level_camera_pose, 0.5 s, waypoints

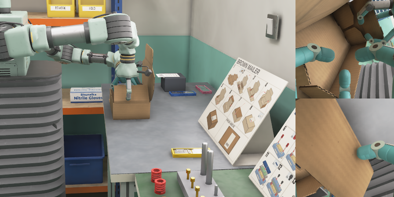R -74 453 1619, 0 100 0, -78 0 -62, 40, tips 0 -28 132, 24 14 133, -25 14 133. L -82 445 1800, 21 32 -92, 6 -95 -31, 33, tips 0 25 132, 21 -12 132, -21 -12 132. Base. Camera 1288, 1 27 96, 100 -2 0
R481613655500600500422500438040t500500500i500500500m500500500 L480611700521532408506405469033t500500500i500500500m500500500 B500500500

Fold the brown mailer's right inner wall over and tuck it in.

R484603643496593537420519443044t500499500i502501500m499501500 L480613700521531407507405470039i503491502m500497501
